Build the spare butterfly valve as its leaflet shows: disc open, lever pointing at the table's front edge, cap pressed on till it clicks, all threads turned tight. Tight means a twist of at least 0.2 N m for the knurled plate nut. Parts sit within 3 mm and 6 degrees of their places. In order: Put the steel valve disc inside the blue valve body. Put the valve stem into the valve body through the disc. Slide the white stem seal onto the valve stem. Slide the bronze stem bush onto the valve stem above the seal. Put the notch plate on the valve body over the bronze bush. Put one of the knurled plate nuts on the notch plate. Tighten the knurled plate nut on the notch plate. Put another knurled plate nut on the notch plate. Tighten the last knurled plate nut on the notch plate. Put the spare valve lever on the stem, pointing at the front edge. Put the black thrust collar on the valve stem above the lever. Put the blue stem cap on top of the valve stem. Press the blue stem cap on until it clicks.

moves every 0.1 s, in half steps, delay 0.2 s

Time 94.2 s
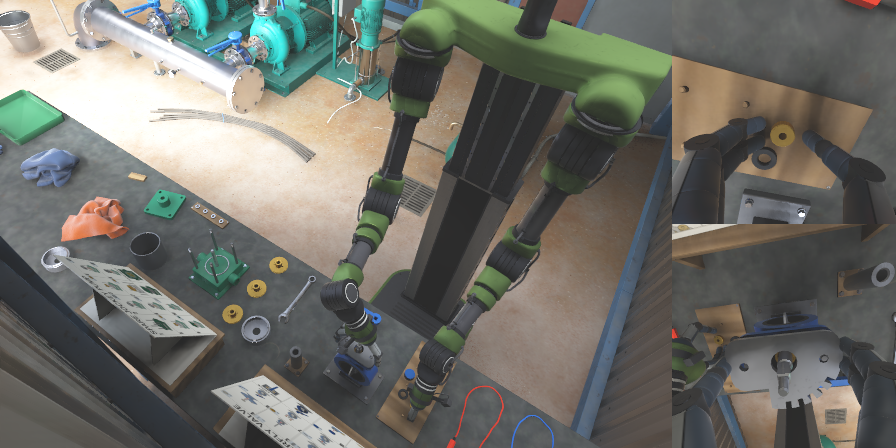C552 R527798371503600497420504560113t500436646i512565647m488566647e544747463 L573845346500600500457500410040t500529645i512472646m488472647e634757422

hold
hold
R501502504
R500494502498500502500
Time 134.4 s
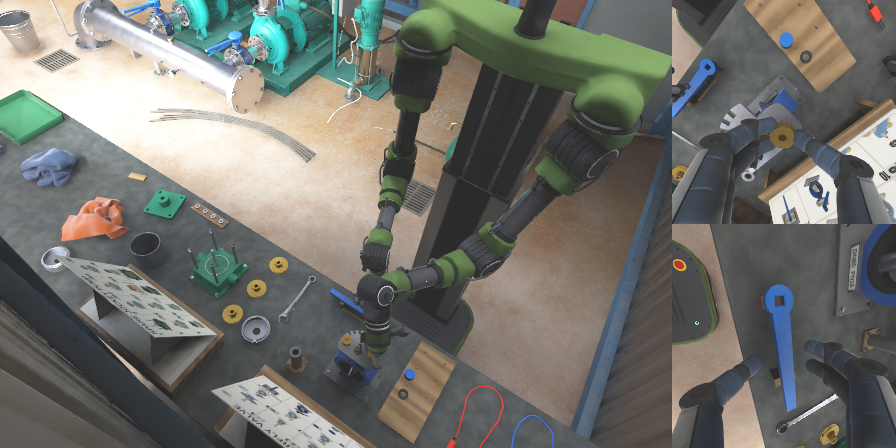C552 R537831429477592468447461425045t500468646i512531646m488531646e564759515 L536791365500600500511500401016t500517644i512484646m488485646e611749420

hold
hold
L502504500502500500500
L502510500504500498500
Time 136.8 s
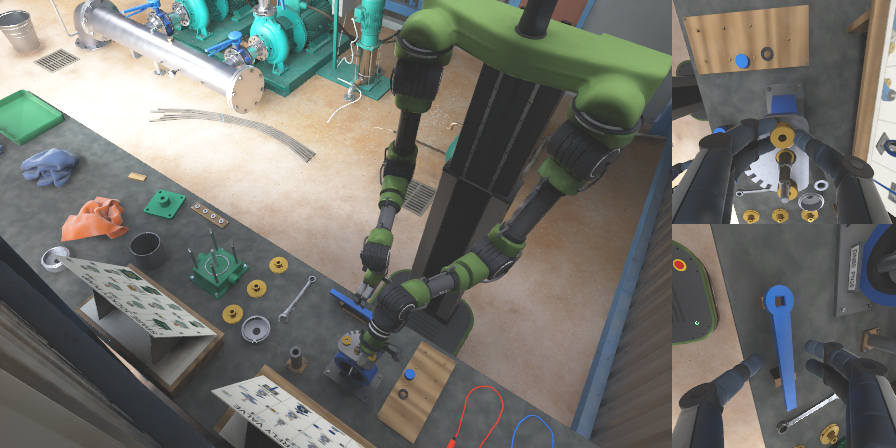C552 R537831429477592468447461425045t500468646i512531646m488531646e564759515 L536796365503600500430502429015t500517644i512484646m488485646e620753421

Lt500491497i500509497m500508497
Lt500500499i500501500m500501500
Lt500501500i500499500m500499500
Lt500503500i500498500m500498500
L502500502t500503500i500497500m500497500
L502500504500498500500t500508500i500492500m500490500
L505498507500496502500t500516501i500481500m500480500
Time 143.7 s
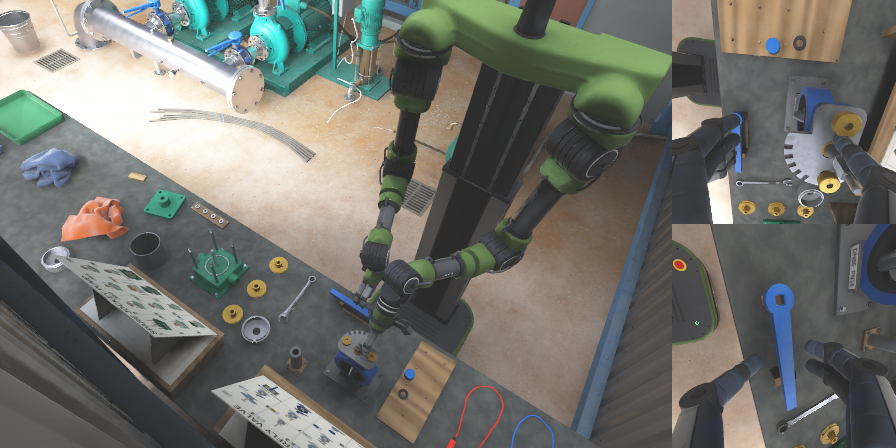C552 R537831429477592468447461425045t500468646i512531646m488531646e564759515 L542796381500600500442500419100t500562644i512445647m488444646e630757430

L531502462
L510500456
L495500458t500504500
L478498467t500506499
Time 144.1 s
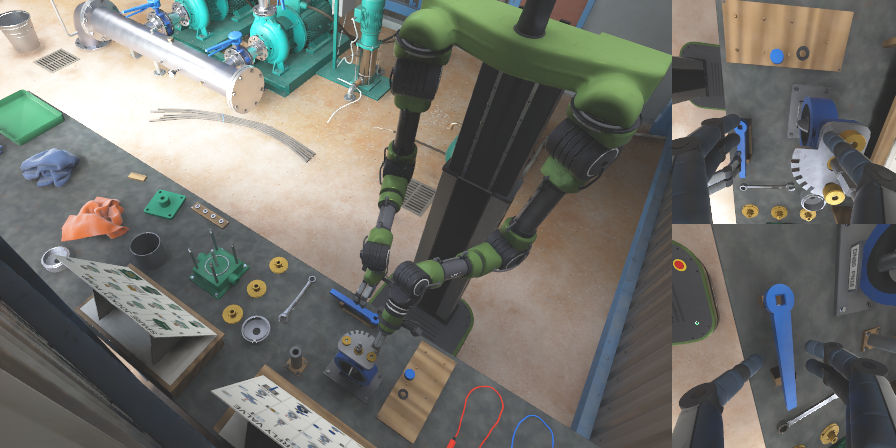C552 R537831429477592468447461425045t500468646i512531646m488531646e564759515 L548796380500600500442500419091t500552646i512445647m488444646e634758431

L467498478t500509499
L460498485t500510499
L457496491t500511498
L461496493t500508498
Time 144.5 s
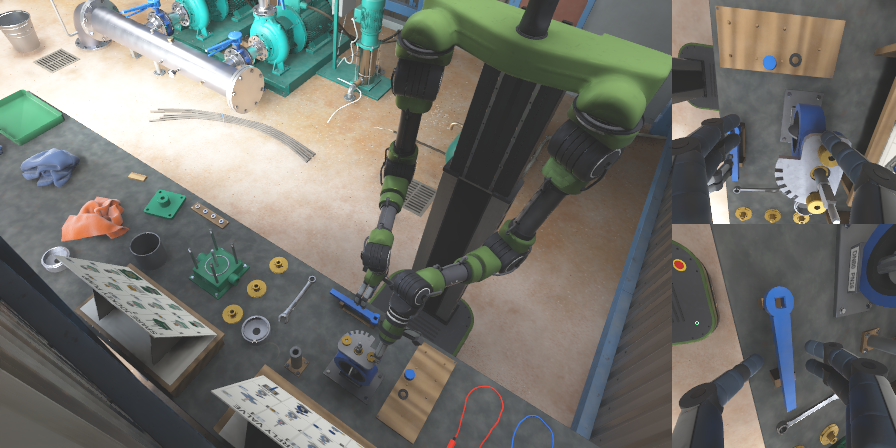C552 R538831429477592468447461425045t500468646i512531646m488531646e564759515 L547797373501600500443500418089t500550646i512445647m488444646e631757429

L473498491
Lt500498501
L495498495t500496501
Lt500496501
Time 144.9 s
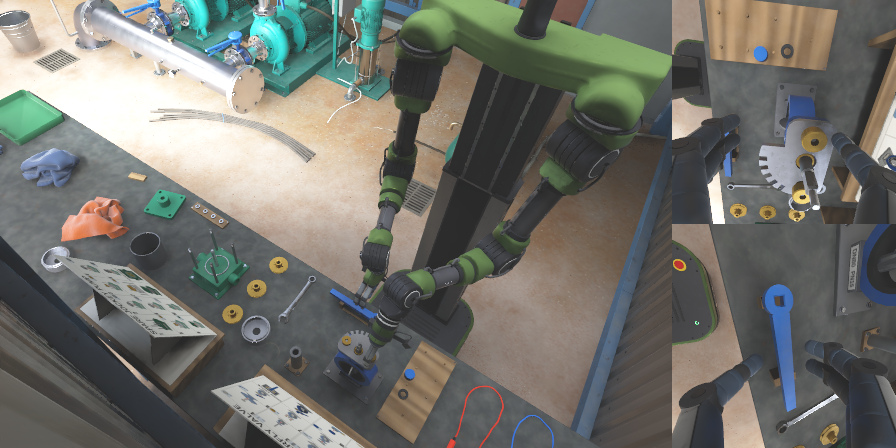C552 R537831429477592468447461425045t500468646i512531646m488531646e564759515 L541796371500600500443500418100t500562644i512445647m488444646e626756426

hold
hold
Lt500499500
hold
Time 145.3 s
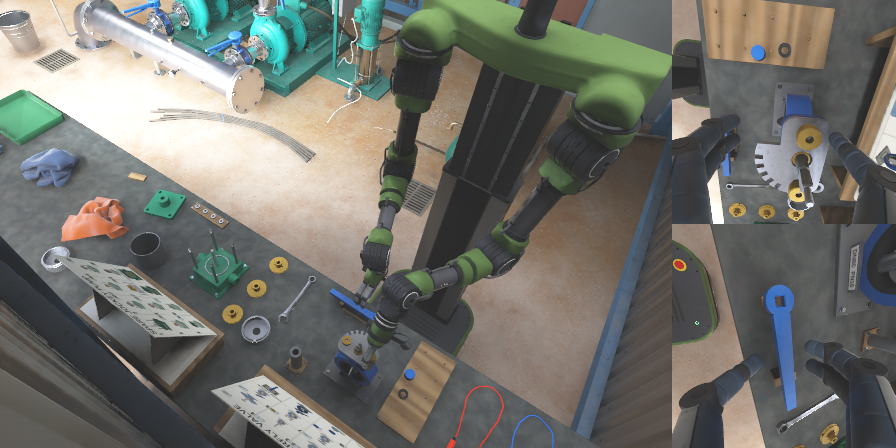C552 R537831429477592468447461425045t500468646i512531646m488531646e564759515 L540796370500600500443500418097t500558645i512445647m488444646e625756426

L502498502
hold
hold
hold
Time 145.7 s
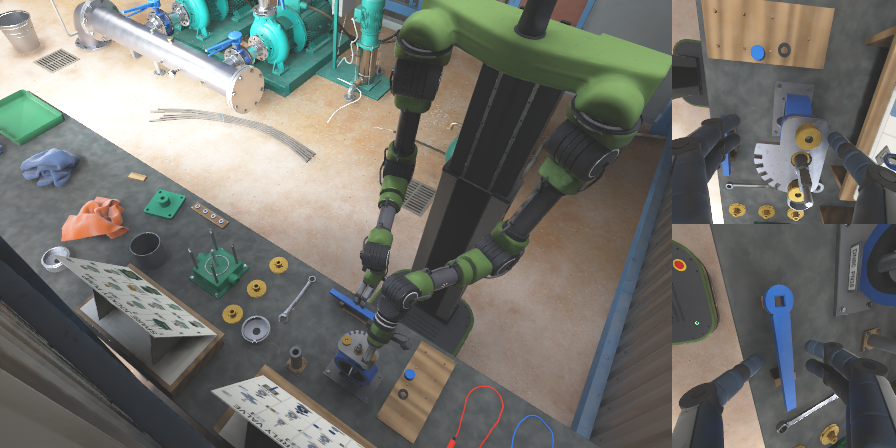C552 R537831429477592468447461425045t500468646i512531646m488531646e564759515 L540796370500600500443500418096t500557645i512445647m488444646e625756426

L500498512
L497498523
L498500534
L503500540
L509500541
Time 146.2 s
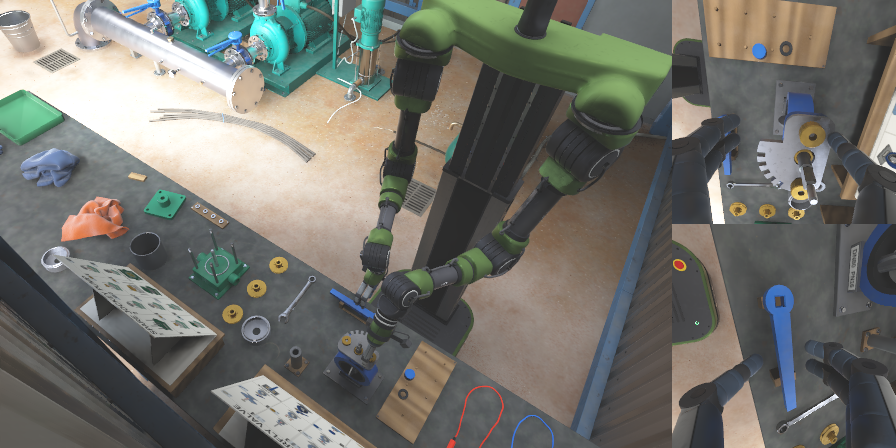C552 R537831429477592468447461425045t500468646i512531646m488531646e564759515 L540796372500600500443500418096t500557645i512445647m488444646e625756426

L515498538
L523498535
L532498528t500496501
L540498515t500494501
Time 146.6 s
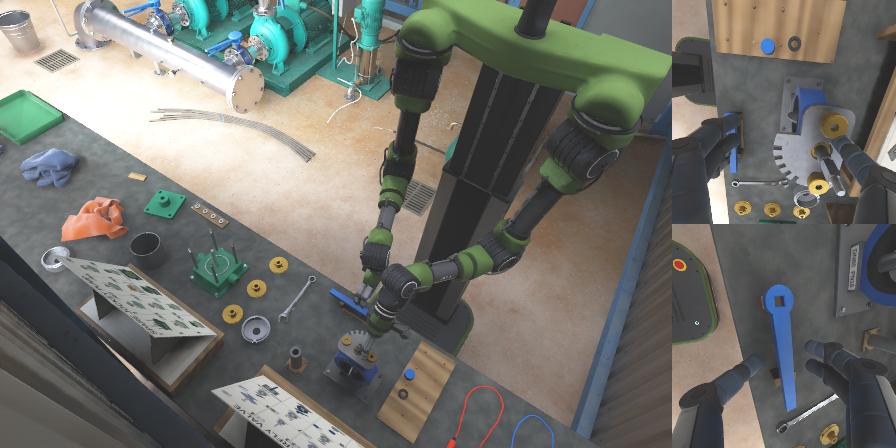C552 R537831429477592468447461425045t500468646i512531646m488531646e564759515 L540796378500600500443500418100t500561645i512445647m488444646e627757429

L544500500t500493501
L544500484t500495501
L538502469
L521500461
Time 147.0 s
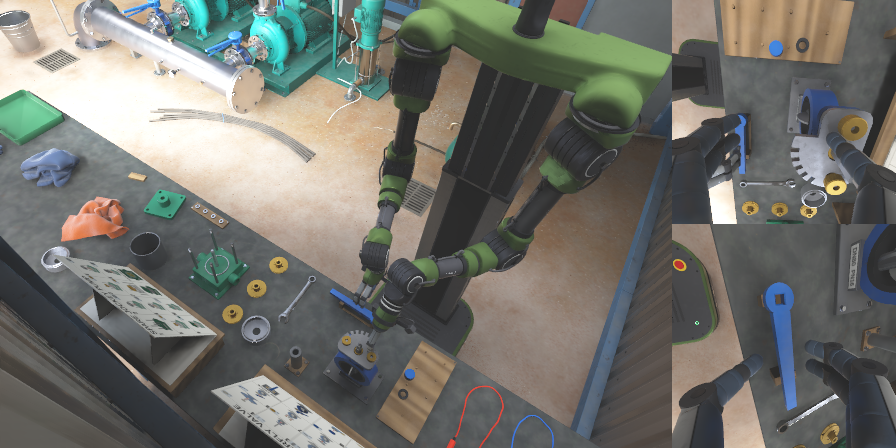C552 R537831429477592468447461425045t500468646i512531646m488531646e564759515 L545796382500600500441500419093t500554646i512445647m488444646e632758431

L505500461t500503500
L487498465t500504500
L476498473t500507499
L466498484t500509499
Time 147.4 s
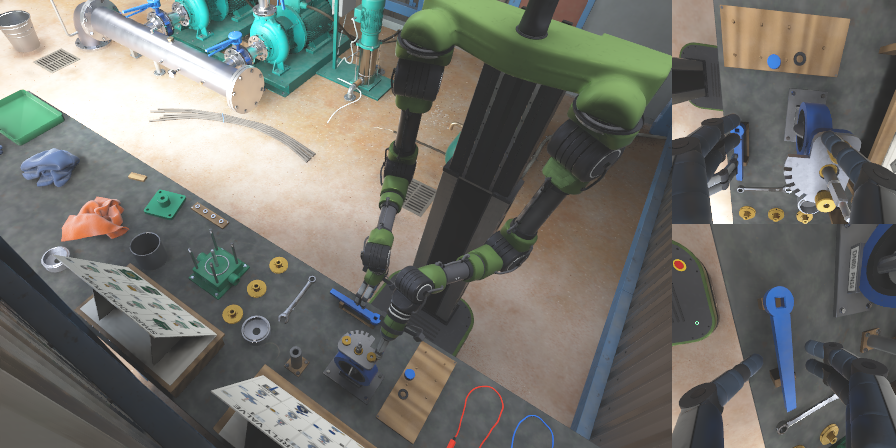C552 R538831429477592468447461425045t500468646i512531646m488531646e564759515 L549796376500600500443500418089t500550646i512445647m488444646e633758431

L461496495t500510498
L457496512t500511498
L461496525
L476498535
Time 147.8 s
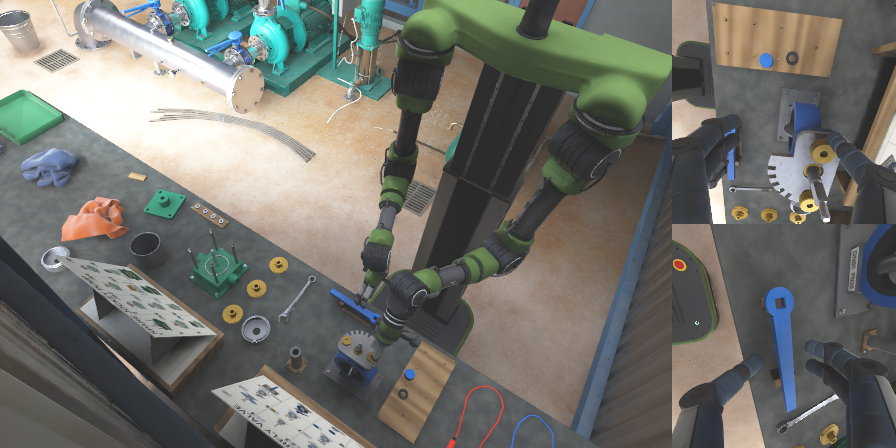C552 R538831428477592468447461425045t500468646i512531646m488531646e564759515 L545797372500600500444500417097t500559645i512445647m488444646e629757428

L491498539t500499500
L507498537t500498500
L520498532t500496501
L531500522t500495501
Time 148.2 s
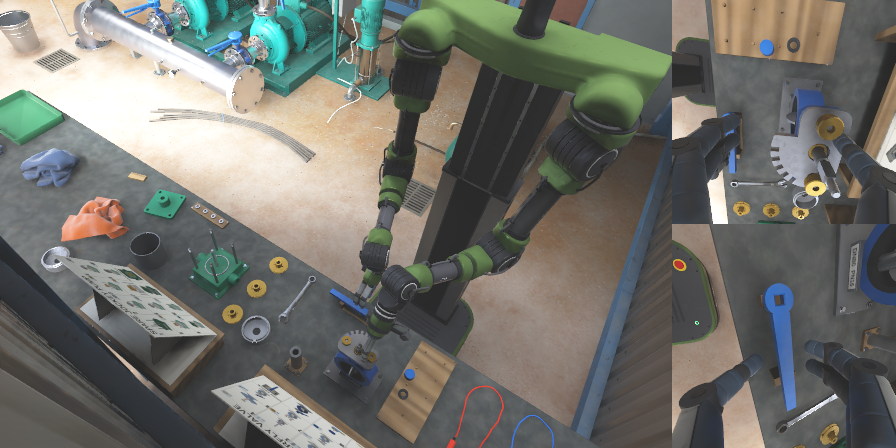C552 R537831429477592468447461425045t500468646i512531646m488531646e564759515 L540796377500600500443500418101t500562644i512445647m488444646e627757428

L538500513t500493502
L542500499t500492502
L544500484t500494501
L538502469t500496500
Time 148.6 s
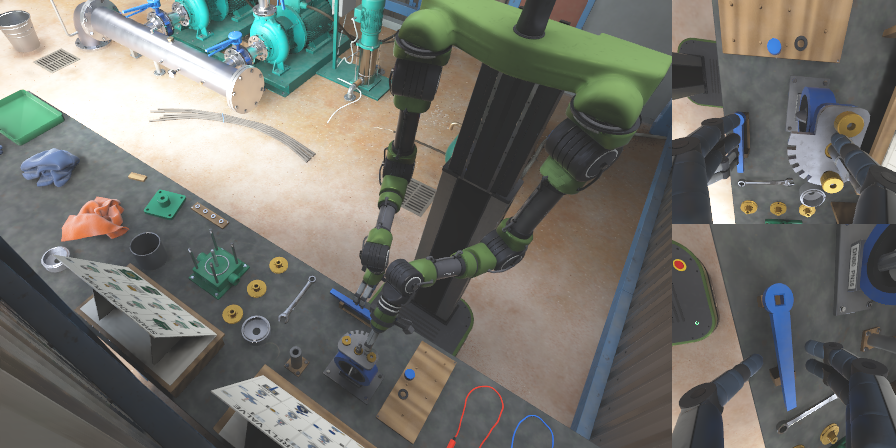C552 R537831429477592468447461425045t500468646i512531646m488531646e564759515 L543796382499600500441500419098t500560645i512445647m488444646e631758431

L525504460
L505500459t500502500
L489498463t500505500
L476498473t500507499
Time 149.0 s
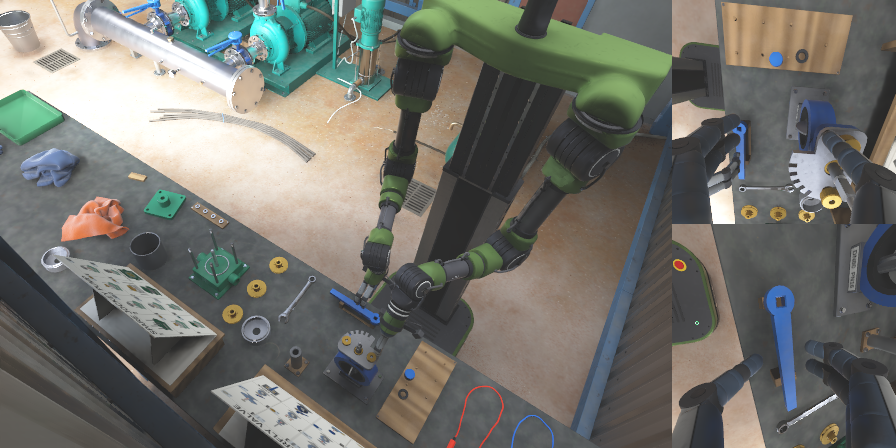C552 R538831429477592468447461425045t500468646i512531646m488531646e564759515 L549796377500600500442500418090t500551646i512445647m488444646e634758431

L467498482t500509499
L460496489t500511499
L457496493t500512498
L459496493t500511498
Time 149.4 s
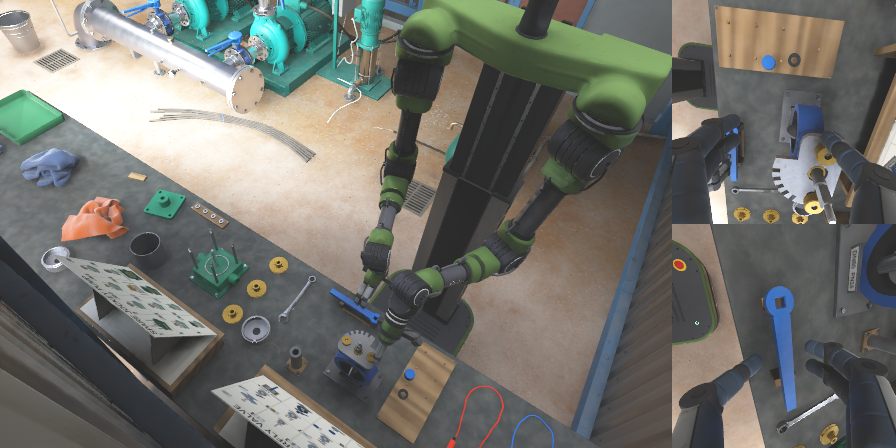C552 R538831429477592468447461425045t500468646i512531646m488531646e564759515 L547797372501600500444501417089t500550646i512445647m488444646e631757429

L469498492
L485498494t500498500
L496498497t500496501
Lt500495501
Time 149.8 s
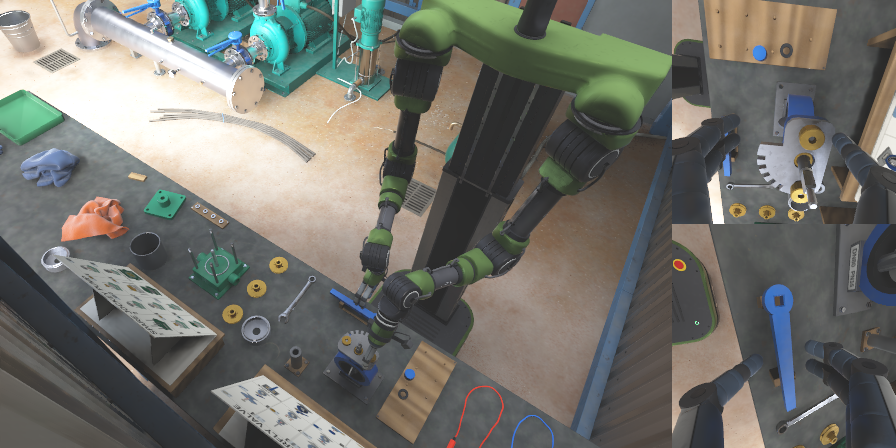C552 R537831429477592468447461425045t500468646i512531646m488531646e564759515 L540797371500600500443500418101t500562644i512445647m488444646e625756426

hold
hold
hold
hold
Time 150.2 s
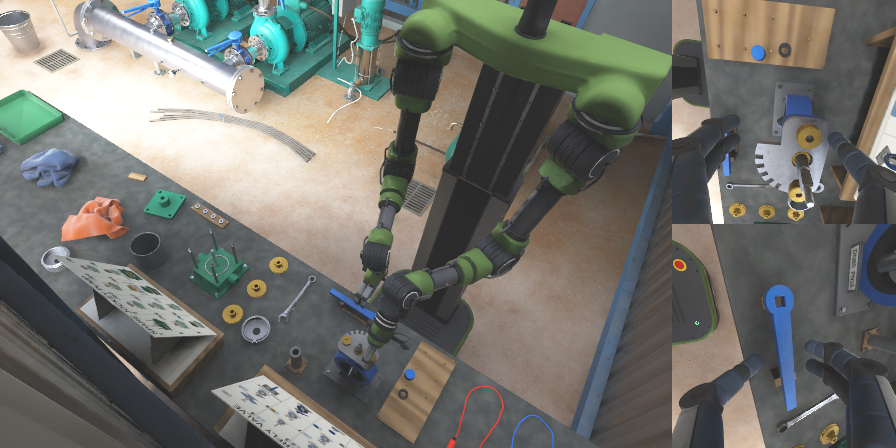C552 R537831429477592468447461425045t500468646i512531646m488531646e564759515 L540796371500600500443500418096t500558645i512445647m488444646e625756426

hold
hold
hold
hold
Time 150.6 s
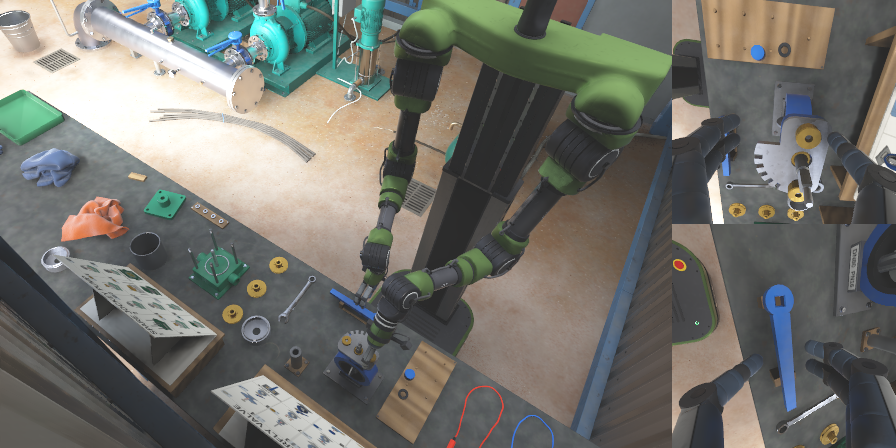C552 R537831429477592468447461425045t500468646i512531646m488531646e564759515 L540796370500600500443500418096t500557645i512445647m488444646e625756426

hold
L529498502
L553498507
L566498524
L559498537
L530498526
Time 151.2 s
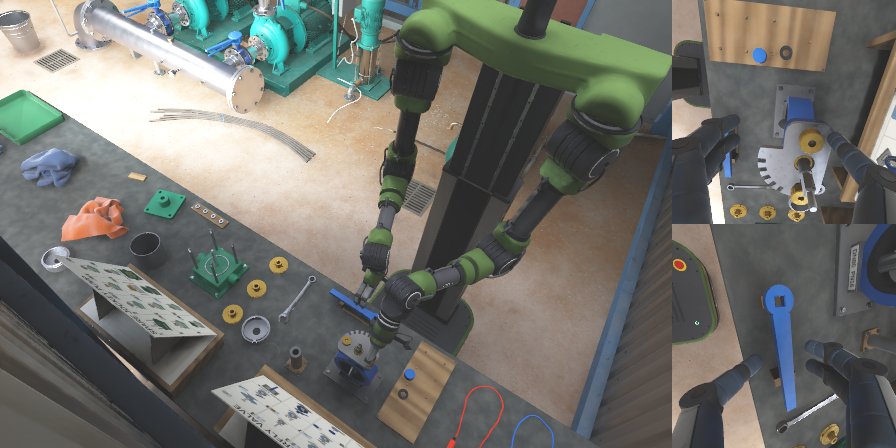C552 R537831429477592468447461425045t500468646i512531646m488531646e564759515 L543796371500600500443500418096t500557645i512445647m488444646e627756427

L501498506
L481500490
L474500487
L472500489t500503500
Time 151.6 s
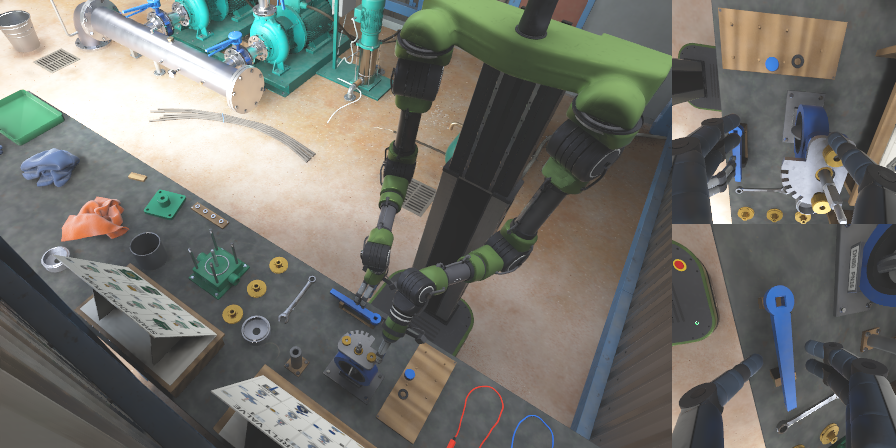C552 R537831429477592468447461425045t500468646i512531646m488531646e564759515 L549796375500600500443500418096t500557645i512445647m488444646e633758430

L469498494t500505500
L467498498t500504499
L466496500t500504499
L469498498
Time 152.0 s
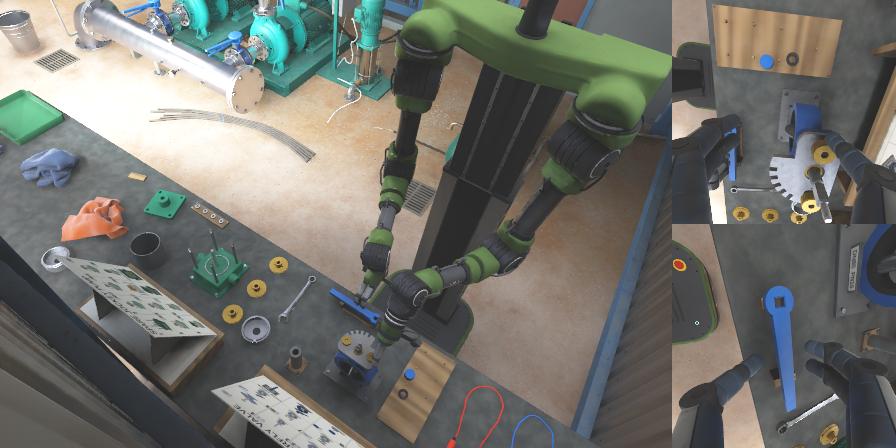C552 R537831428477592468447461425045t500468646i512531646m488531646e564759515 L546797372500600500444500417094t500555646i512445647m488444646e630757428

L479498491
Lt500499500
L495498493t500498500
hold
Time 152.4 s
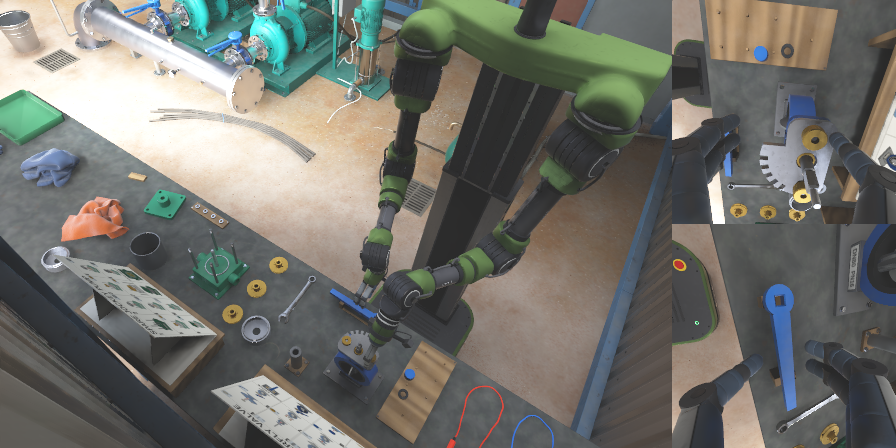C552 R537831429477592468447461425045t500468646i512531646m488531646e564759515 L541796371500600500443500418098t500559645i512445647m488444646e626756426

hold
hold
hold
hold
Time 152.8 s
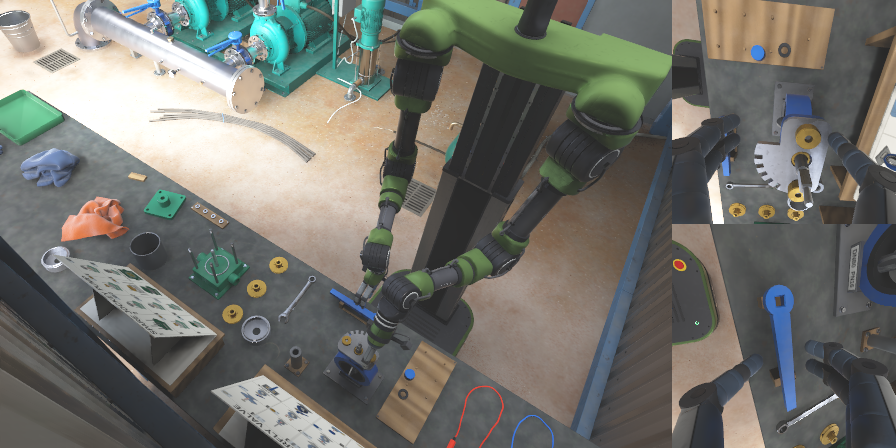C552 R537831429477592468447461425045t500468646i512531646m488531646e564759515 L540796370500600500443500418096t500557645i512445647m488444646e625756426

L497500494500490500500t500494501i500504500m500505500
L492500487500480500500
L490500481500474500500t500494500i500504500m500505500
L487498479500472500500t500496500i500504500m500505500
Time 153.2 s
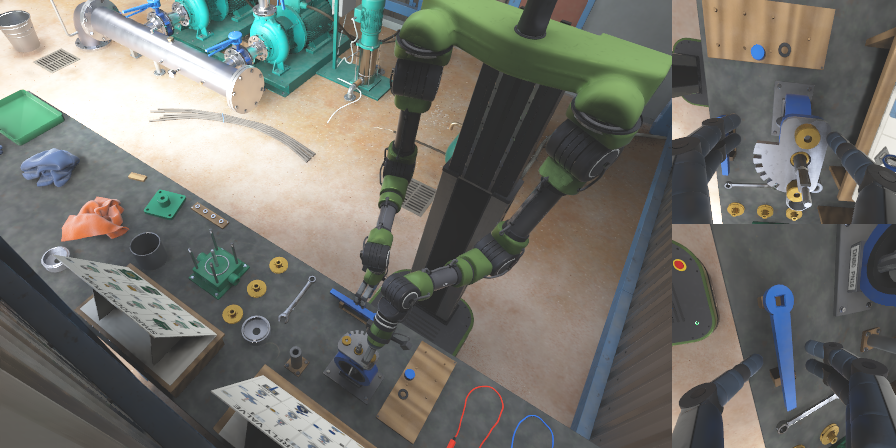C552 R537831429477592468447461425045t500468646i512531646m488531646e564759515 L540796370500600500444500417094t500556645i512445647m488445646e625756426

L488500481500472500500t500496500i500504500m500505500
L488498483498472500500t500495500i500505500m500505500
L490500485498476500500t500495500i500505500m500505500
L494498489498480500500t500495500i500505500m500505500
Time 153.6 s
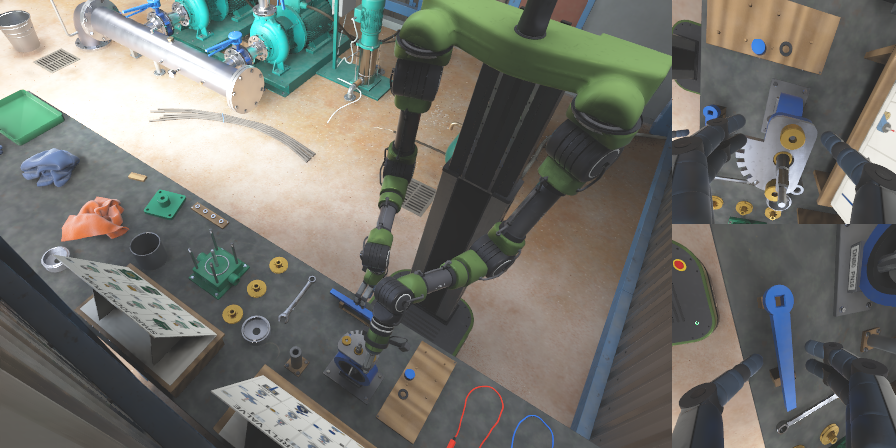C552 R537831429477592468447461425045t500468646i512531646m488531646e564759515 L537797366500600500458500409080t500549646i512451647m488452646e620754423

L497498492500486500500t500495500i500505500m500505500
L499498496500488500500t500495500i500505500m500505500
L500500500500488500500t500495500i500505500m500505500
L502498500500486500500t500495500i500505500m500505500
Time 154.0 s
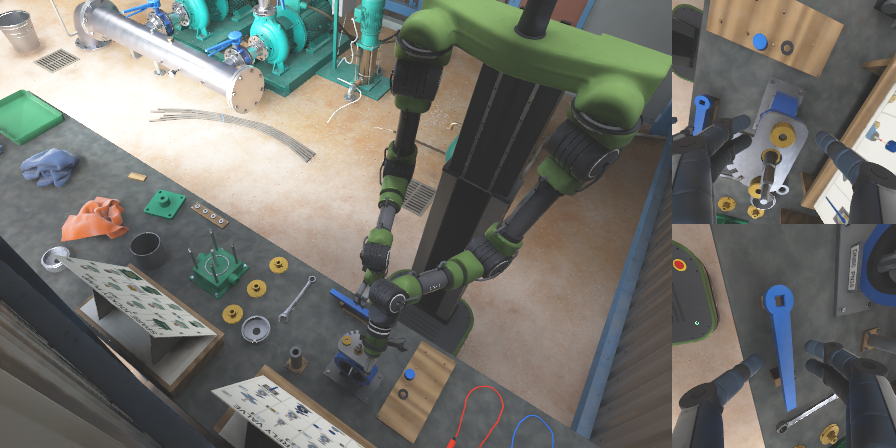C552 R537831429477592468447461425045t500468646i512531646m488531646e564759515 L536797365500600500469500405068t500543646i512457647m488458646e617753422

L502498502500484500500t500495500i500505500m500505500
L502498502500482500500t500495500i500505500m500505500
L502498502500482500500t500495500i500505500m500505500
L502498502500480500500t500495500i500505500m500505500
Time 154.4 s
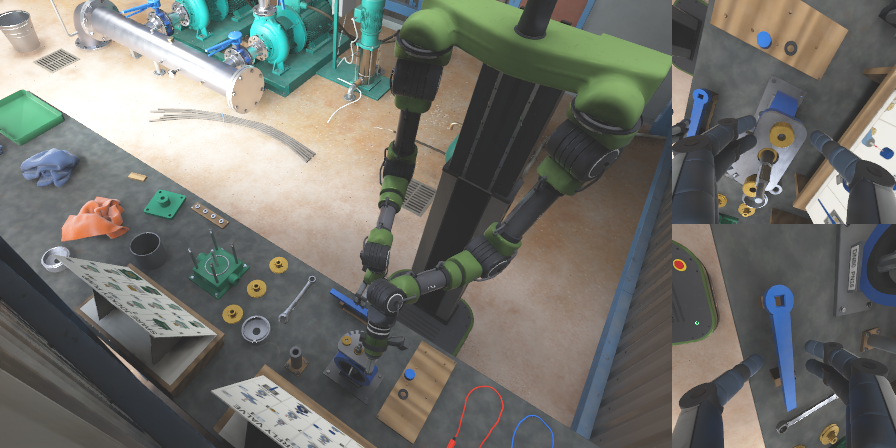C552 R537831429477592468447461425045t500468646i512531646m488531646e564759515 L536797364500600500476500403057t500537646i512463647m488464646e616752422

L502500502500480500500t500495500i500505500m500505500
L502500502500478500500t500495500i500505500m500505500
L502498502500480500500t500495500i500505500m500505500
L502498500500480500500t500494500i500505500m500505500
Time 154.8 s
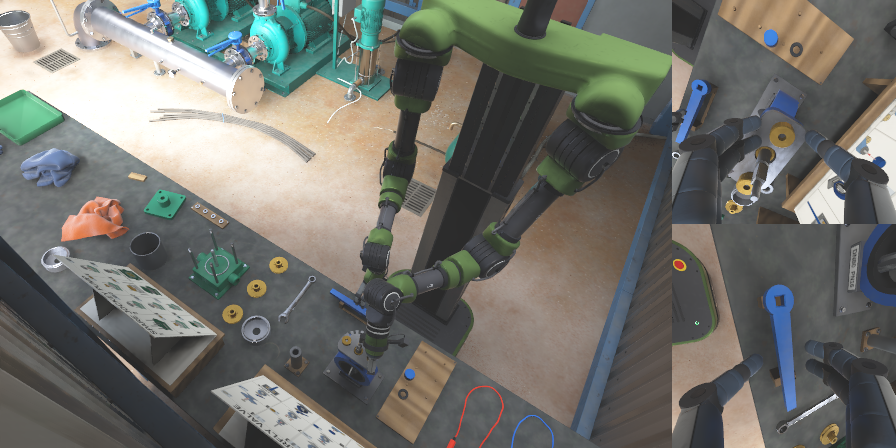C552 R537831429477592468447461425045t500468646i512531646m488531646e564759515 L536797364500600500487500401045t500531646i512468647m488469646e615752421

L502498500500480500500t500494500i500506500m500505500
L502498500500480500500t500494500i500506500m500505500
L502498502498482500500t500494500i500506500m500505500
L502498502500484500500t500494500i500506500m500505500
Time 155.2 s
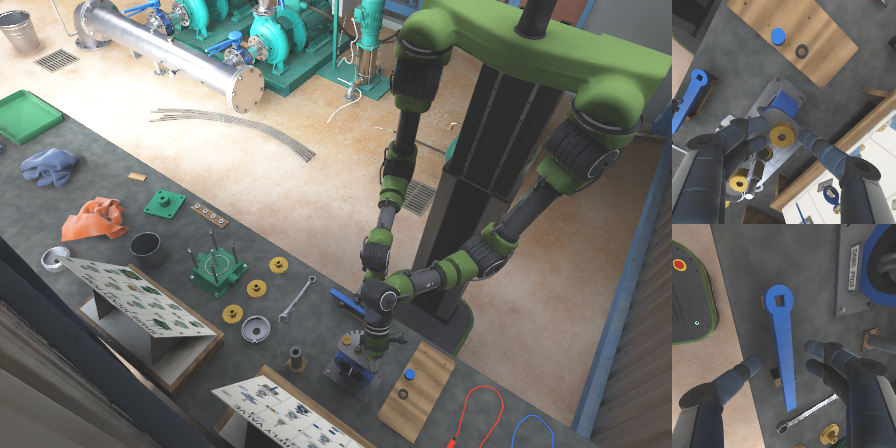C552 R537831429477592468447461425045t500468646i512531646m488531646e564759515 L536797364500600500499500400033t500524646i512474647m488475646e613751421

L502500502500486500500t500494500i500506500m500505500
L502500502500488500500t500494500i500506500m500505500
Lt500500499i500501499m500505500
Lm500505500
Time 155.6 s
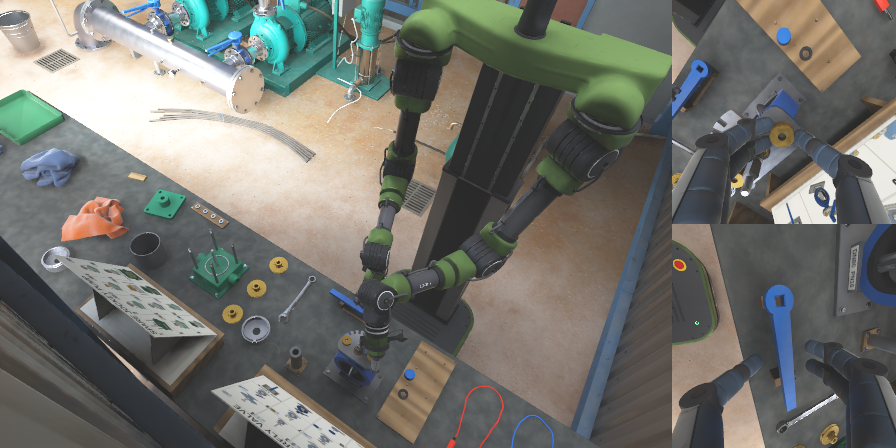C552 R537831429477592468447461425045t500468646i512531646m488531646e564759515 L536797364500600500508500400021t500518646i512480647m488481646e612750420

L502500502500498500500t500493497i500506498m500503499
Lt500480493i500514496m500510496
Lt500475490i500518494m500515494
L502498502500504500500t500476489i500519493m500516493
L502498502500524500500t500474487i500522491m500518492
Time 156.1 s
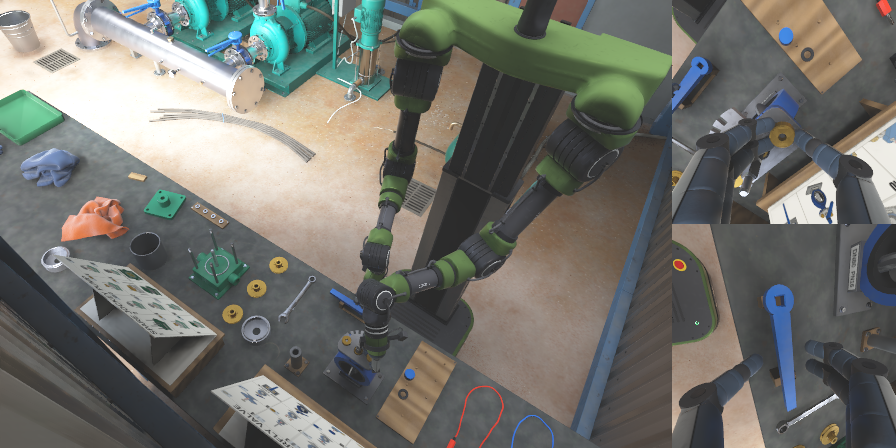C552 R537831429477592468447461425045t500468646i512531646m488531646e564759515 L536797364500600500510500401017t500517645i512482646m488484646e611750420

L501498504500548500500t500472485i500524490m500521491
L501498504500566500500t500471484i500525489m500521490
L501498504500576500500
L500496502500580502500i500524490
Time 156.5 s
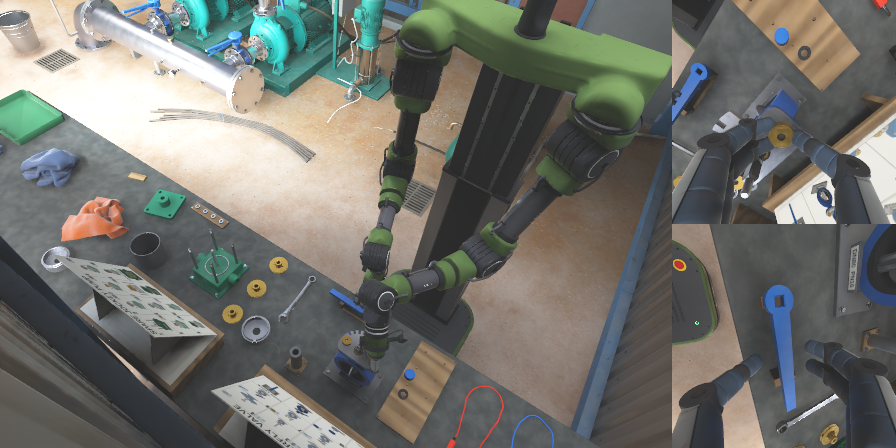C552 R537831429477592468447461425045t500468646i512531646m488531646e564759515 L536797364500600500500500400015t500515645i512482646m488485646e613751421

L502496504498580502500
L502496504498582502500
L502496504498578502500
L504498501498558500500i500526488m500517492
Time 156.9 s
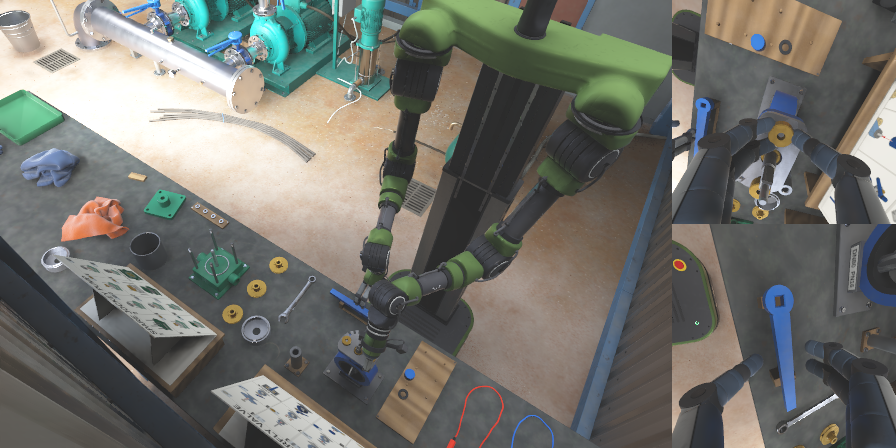C552 R537831429477592468447461425045t500468646i512531646m488531646e564759515 L535797364500600501459501409014t500515645i512482647m488486645e618753422

Li500528488m500513494
hold
Li500529487m500509495
hold
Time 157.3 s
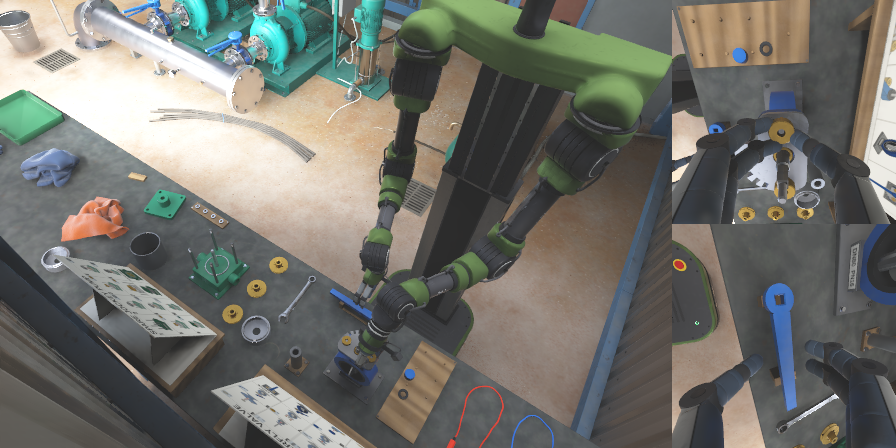C552 R537831429477592468447461425045t500468646i512531646m488531646e564759515 L535797365500600500431500428011t500514644i512480647m488492644e621754422

hold
L510496497t500486494i500516495m500505498
L510496497500502500500t500501500i500501500m500501500
Lt500502500i500499500m500499500
L510496497500496500500t500502500i500498500m500498500
L509496495500472500500t500502500i500497500m500496500
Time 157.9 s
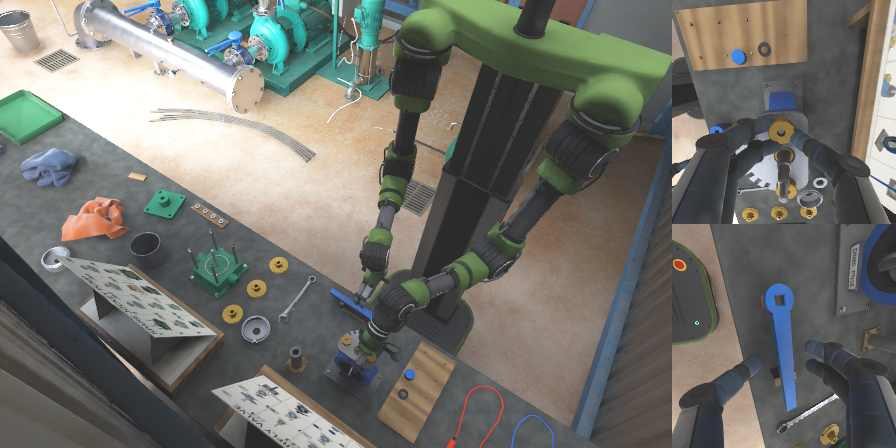C552 R537831429477592468447461425045t500468646i512531646m488531646e564759515 L535797365500600500430500429013t500515644i512480647m488491644e621754422

L509496495500442500500t500506500i500494499m500489500
L509496495500410500500t500508500i500497499m500486501
L508498497500390500500i500500499m500485502
L504498498498388500500t500503501i500501500
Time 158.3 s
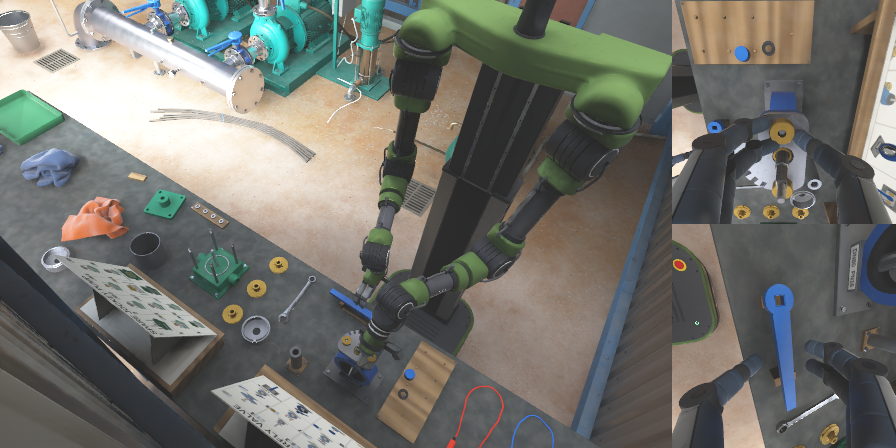C552 R537831429477592468447461425045t500468646i512531646m488531646e564759515 L535797365500600500439500421021t500519645i512476647m488487644e620754422

L502498498498398500500i500501500m500497501
L500496500496430501500m500502500
hold
Lm500502500
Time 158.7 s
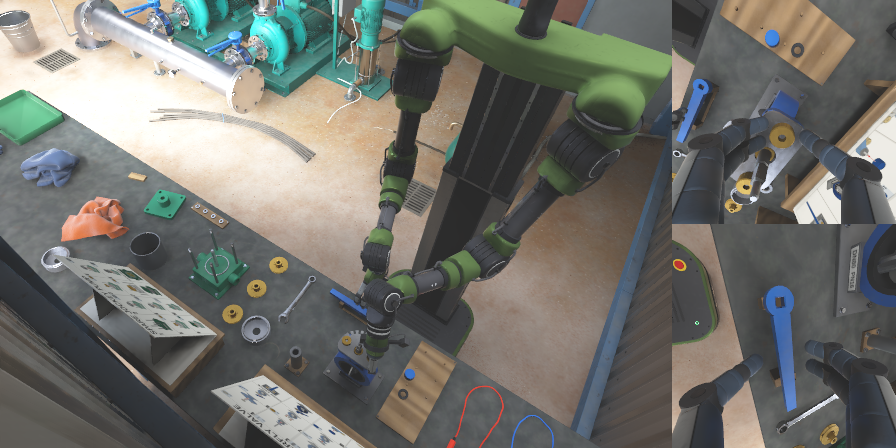C552 R537831429477592468447461425045t500468646i512531646m488531646e564759515 L536797364500600501494501400034t500525645i512475646m488473646e614751421

hold
L502498502500498500500
hold
hold
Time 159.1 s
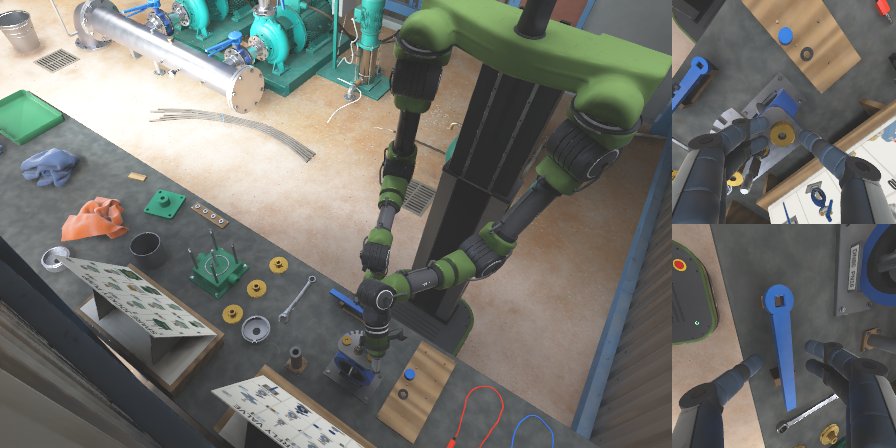C552 R537831429477592468447461425045t500468646i512531646m488531646e564759515 L536796364500600499510499401033t500525646i512476646m488476646e612750420

hold
L502500500t500494500i500505500m500504500
hold
Lt500494500m500504500
L502500502t500494500i500505500m500504500
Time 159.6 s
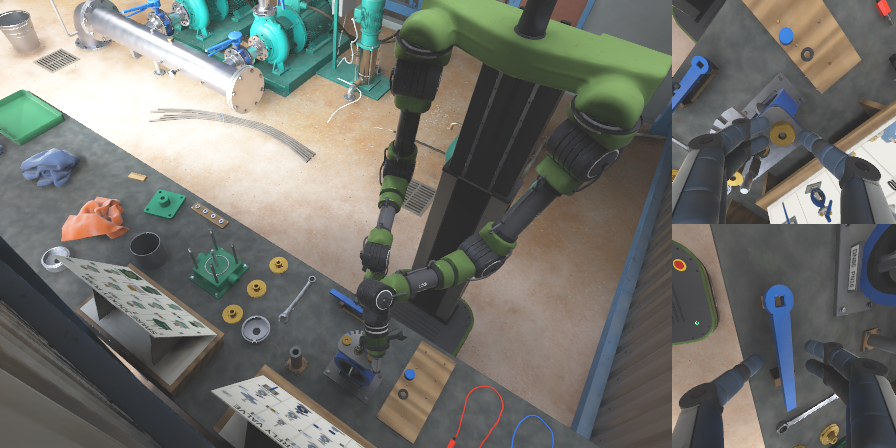C552 R537831429477592468447461425045t500468646i512531646m488531646e564759515 L536796364500600500511500401030t500524646i512476646m488477646e611750420

Lt500494499m500504500
Lt500500499i500499500m500504500
Lt500494498i500504499m500503499
Lt500482493i500513496m500511496
Lt500476489i500518493m500515494
L502498502500504500500t500476488m500516493
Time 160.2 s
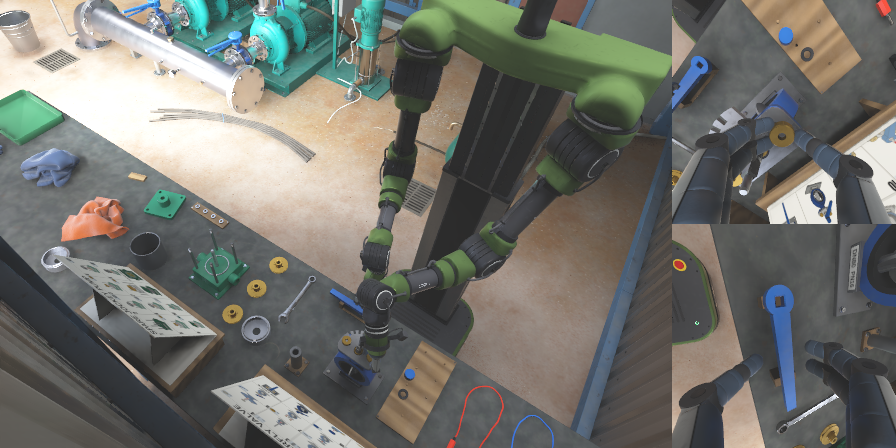C552 R537831429477592468447461425045t500468646i512531646m488531646e564759515 L536797364500600500511500401018t500517645i512482646m488483646e611750420

L502498504500524500500t500474487i500520492m500518493
L502498504500548500500t500472486i500522491m500520492
L502498504500568500500t500471485i500523490
L502498502500576500500i500524490m500519492
L502498502500580500500m500517492
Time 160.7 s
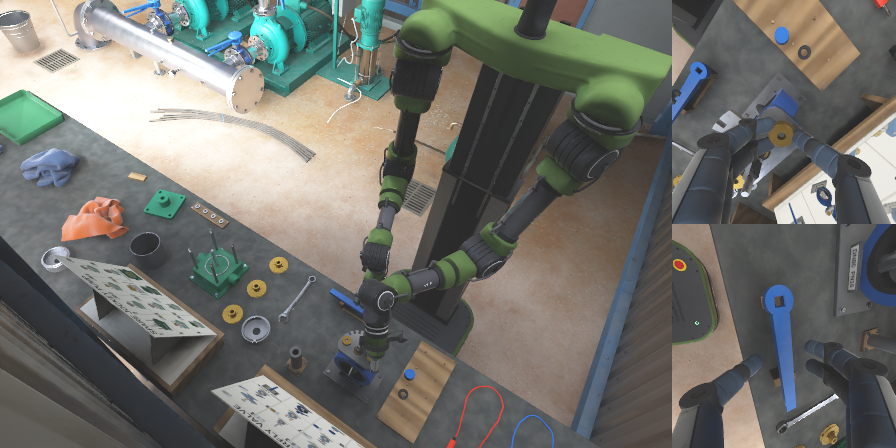C552 R537831429477592468447461425045t500468646i512531646m488531646e564759515 L536797364500600500504500400016t500516645i512482646m488484646e613751421

L504498501500580500500
L502498502500582502500
L504498501498578502500
L504498501498558502500i500526489m500515493
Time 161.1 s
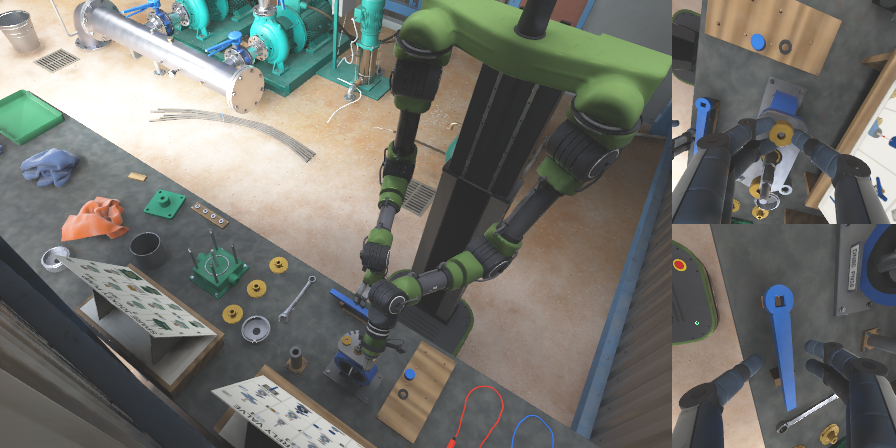C552 R537831429477592468447461425045t500468646i512531646m488531646e564759515 L535797364500600500464501407014t500515645i512482646m488487645e618753422

hold
hold
hold
Lt500473485i500527487m500513494
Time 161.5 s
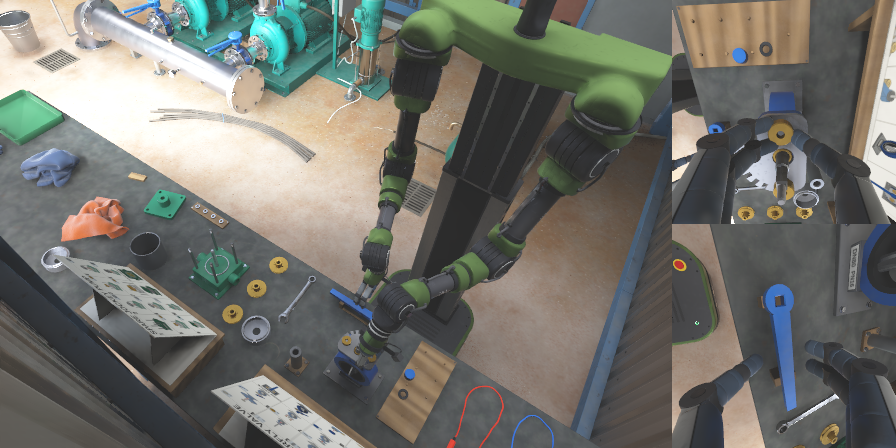C552 R537831429477592468447461425045t500468646i512531646m488531646e564759515 L535797365500600500431500427014t500515645i512481647m488488645e621754422

hold
R499504496506500497500 Lt500486494i500515495m500506498
R495516491513498490500 L508496499t500500501i500501500m500501500
R490530485522498485500 Lt500502500i500499500m500499500
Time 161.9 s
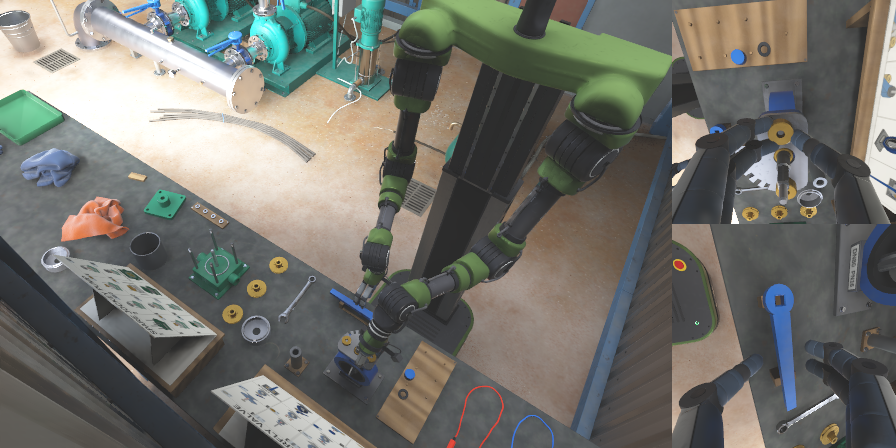C552 R537831429477592468447461425045t500468646i512531646m488531646e564759515 L535797365500600500430500429013t500515644i512480647m488489644e621754422

R487542479528498482500 L506496499t500502500i500498500m500497500
R488544481526500483500 L506488497500494500500t500503499i500497500m500496500
R492540485520500485500 L506474497500484500500t500508500i500493500m500490500
R495530493513500490500 L506458497500472500500t500514500i500491500m500483501
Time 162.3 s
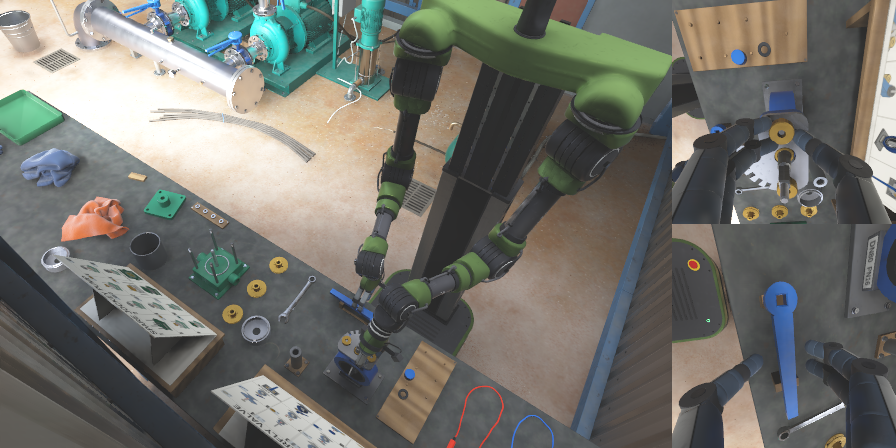C552 R536835427484596477445472421045t500468646i512531646m488531646e562760506 L535797365500600500430500429019t500518645i512478647m488487645e621754422

L508448499500462500500t500510500i500494499m500483500
L520448497500456500500i500497500m500491501
L539458489500454500500t500501500m500498501
L562470480500454498500
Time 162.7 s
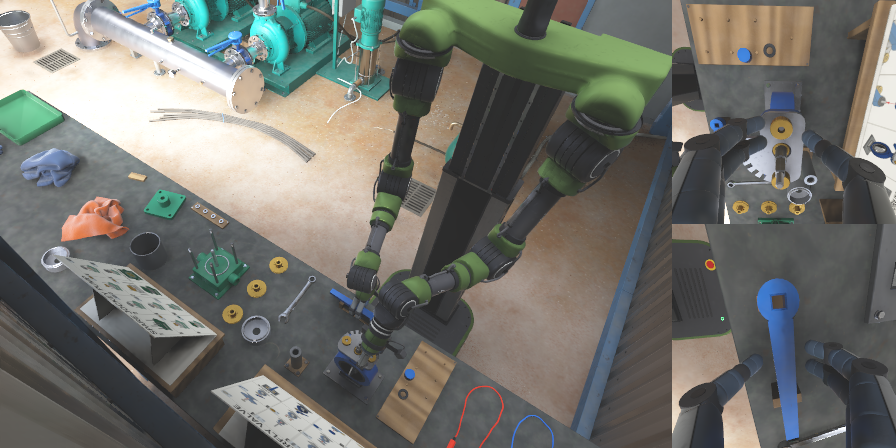C552 R534841425490599486444483419045t500468646i512531646m488531646e558759497 L536792364500600500439500421042t500530645i512471647m488472646e620753422

L581482471500454498500
L583488469500458498500m500501500
L573494474500464500500
L552496483500476500500
